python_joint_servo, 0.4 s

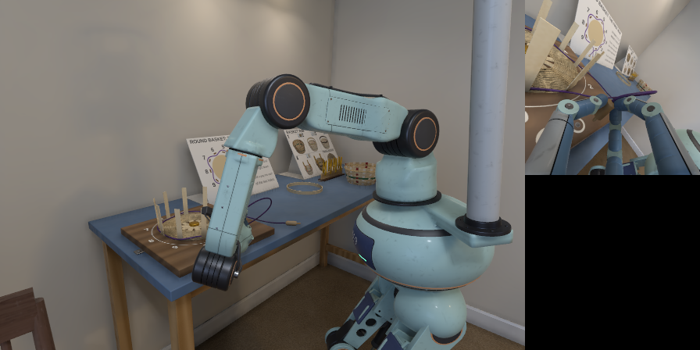R joints -25 66 89 121 -102 66, 401 -20 883, -14 -99 -1, -97 14 18, 7, tips 0 -16 147, 7 7 143, -4 8 142. Torso joints 283. Base. Camera 349 749 1198, -1 -97 -23, -100 1 0
arm.servo_j([-0.438, 1.153, 1.553, 2.116, -1.773, 1.148])
arm.gripper.move(0.007)
arm.move_thumb(0.000, -0.016, 0.147)
arm.move_index(0.007, 0.007, 0.143)
arm.move_middle(-0.004, 0.008, 0.142)
torso.move(0.283)
base.move(0.000, 0.000, 0.000)

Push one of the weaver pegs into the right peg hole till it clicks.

arm.servo_j([-0.423, 1.161, 1.520, 2.084, -1.776, 1.120])
arm.gripper.move(0.018)
arm.move_thumb(0.000, 0.011, 0.130)
arm.move_index(-0.018, -0.010, 0.122)
arm.move_middle(0.016, -0.010, 0.124)
